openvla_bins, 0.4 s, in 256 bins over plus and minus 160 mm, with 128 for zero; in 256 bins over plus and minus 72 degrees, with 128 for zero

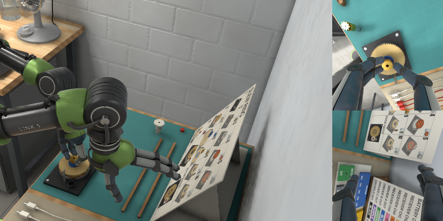R -46 161 787, 53 63 57, 84 -45 -29, 126, tips 0 -75 146, 12 74 147, -12 74 147. L -267 136 1053, -12 77 63, 67 53 -52, 18, tips 0 20 145, 12 -15 146, -12 -15 146. Camera 854, 11 -77 -62

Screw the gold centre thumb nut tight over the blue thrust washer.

128 128 128 128 128 128 255 128 128 128 128 128 128 128 128 128 127 128 128 124 158 153 10 128 120 126 128 131 126 128 133 126
